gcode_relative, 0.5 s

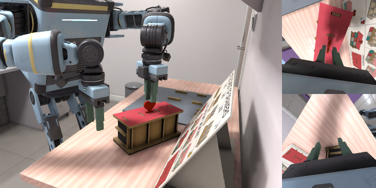R 530 -202 123, 3 0 -100, -98 18 -3, 57. L 567 5 161, 1 0 -100, 98 -18 1, 21. Base. Camera 1037 -539 426, -65 68 -33, 72 70 3

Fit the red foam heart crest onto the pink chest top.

T2 G91 G1 X0.4 Y0.2 Z55.1 A0.0 B0.0 C0.0 S40.3
